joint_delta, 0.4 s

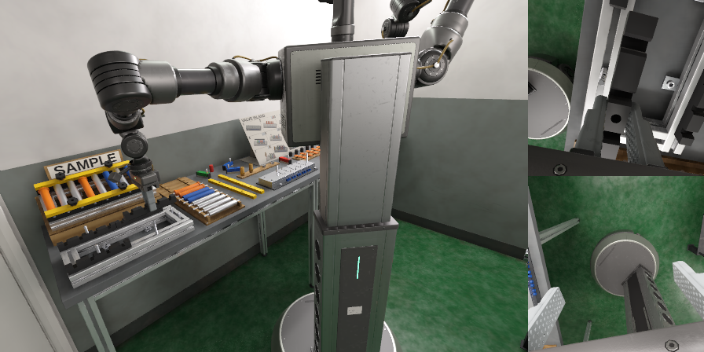R joints 170 34 -146 144 -44 38 -138, 316 -283 423, 0 0 -100, -62 -78 0, 110. L joints 82 138 -108 118 -66 -5 19, 2 629 137, 0 0 -100, 76 65 0, 20. Torso joints 805. Base. Camera -780 267 525, 93 -2 -38, -5 -100 -7

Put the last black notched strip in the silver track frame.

R496501499503501493501500 L525501478489498486487495 T503
